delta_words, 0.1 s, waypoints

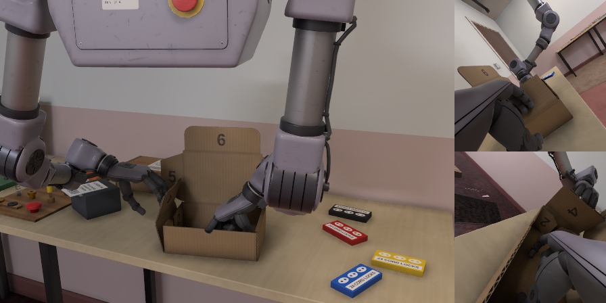R -1 523 1001, 0 100 0, -98 0 20, 40, tips 15 9 117, 24 84 118, 5 43 74, -11 40 66, -27 38 60. L -202 442 1059, 44 89 -8, -88 45 18, 47, tips 15 -21 124, 24 -83 126, 5 -82 125, -14 -84 122, -36 -84 109. Base. Camera 533, 0 27 96, 100 1 0

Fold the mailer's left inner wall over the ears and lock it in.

R right 1 down 13 near 6 tipaway 0 close 15t501505501i499495500m500500500r500500500l500500500 L right 17 down 7 near 5 tipnear 1 tipright 2 close 4t500510501i500501500m500499501r500500500l500500500 B500500500
